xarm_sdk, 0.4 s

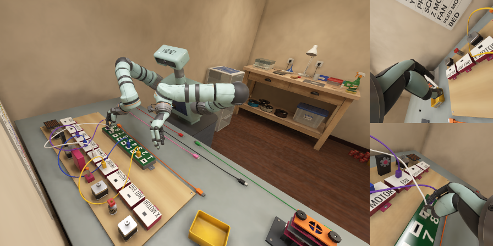R 594 -39 71, 31 0 -95, 0 -100 0, 0, tips 17 33 103, 19 46 105, 5 37 54. L 585 330 178, 9 42 -90, -87 -40 -28, 18, tips 13 -18 104, 13 -60 106, 6 -37 62. Base. Camera 911 686 565, -68 -53 -51, -67 74 12
right.set_servo_cartesian([593.9, -39.0, 70.8, -179.7, -18.2, -0.1])
right.set_gripper_position(0)
right.move_thumb(16.8, 33.0, 103.1)
right.move_index(19.2, 46.4, 104.6)
right.move_middle(5.2, 36.7, 53.6)
left.set_servo_cartesian([584.5, 330.2, 178.0, -163.1, 19.2, -59.5])
left.set_gripper_position(187)
left.move_thumb(13.3, -17.9, 104.5)
left.move_index(13.0, -59.9, 105.6)
left.move_middle(5.5, -36.6, 62.2)
base.move(0.0, 0.0, 0.0)

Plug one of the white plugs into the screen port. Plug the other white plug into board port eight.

right.set_servo_cartesian([592.2, -39.1, 66.7, -179.8, -17.9, 0.0])
right.move_thumb(13.9, 41.2, 100.7)
right.move_index(15.0, 37.9, 101.2)
right.move_middle(5.2, 37.1, 52.9)
left.set_servo_cartesian([583.9, 329.8, 179.1, -163.0, 19.2, -59.5])
left.move_thumb(13.2, -17.1, 104.5)
left.move_index(12.1, -60.2, 105.6)
left.move_middle(5.5, -36.7, 61.6)
base.move(0.1, -0.1, 0.0)
